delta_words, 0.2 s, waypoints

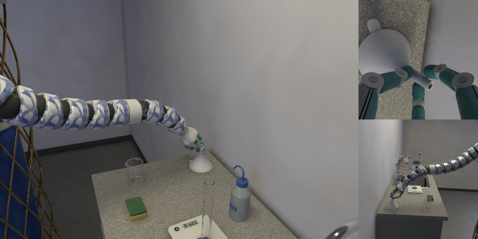R 110 650 1165, 56 75 35, 82 -57 -9, 17, tips 0 -15 147, 15 9 148, -15 9 148. Camera 758, 0 40 92, 100 -1 0

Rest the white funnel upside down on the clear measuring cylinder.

R right 0 cw 1 close 17t500509495i487492492m513492492
